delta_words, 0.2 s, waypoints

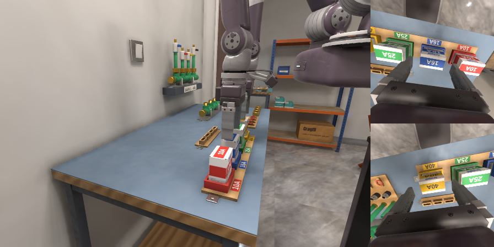R 219 162 706, 0 100 0, -40 0 -91, 94. L 128 162 507, 0 100 0, -41 0 -91, 94. Base. Camera 1121, 0 28 96, 100 0 0

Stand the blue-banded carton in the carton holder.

R left 1 up 39 near 1 tipaway 0 L up 39 tipaway 0 B500500500
